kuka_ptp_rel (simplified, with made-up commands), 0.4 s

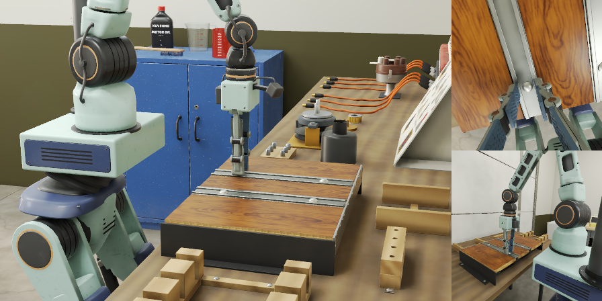R joints 17 10 29 142 -9 30 18, 317 50 96, 0 0 -100, 1 -100 0, 27. Torso joints 388. Base. Camera 712 -1355 521, -28 92 -26, 96 29 0

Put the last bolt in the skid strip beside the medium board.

PTP_REL {A1 0.65, A2 -1.69, A3 0.60, A4 -0.58, A5 1.89, A6 1.98, A7 -1.47}
